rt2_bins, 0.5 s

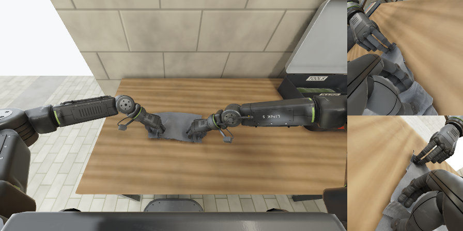R 411 -98 26, 2 7 -100, 14 99 8, 25, tips 12 21 104, 20 58 105, 5 58 105, -8 34 55, -18 33 50. L 431 82 28, -1 -7 -100, 14 99 -7, 24, tips 13 -21 105, 20 -58 105, 5 -58 105, -8 -34 55, -18 -33 49. Base. Head 0 52. Camera 129 0 549, 61 0 -79, 0 -100 0

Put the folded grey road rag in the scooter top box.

0 128 124 128 128 128 128 130 128 122 128 128 134 128 128 134 128 128 128 128 128 128 128 128 132 128 128 128 128 128 128 135 128 128 121 128 128 120 128 128 128 128 129 129 130 128 128 128 128 128
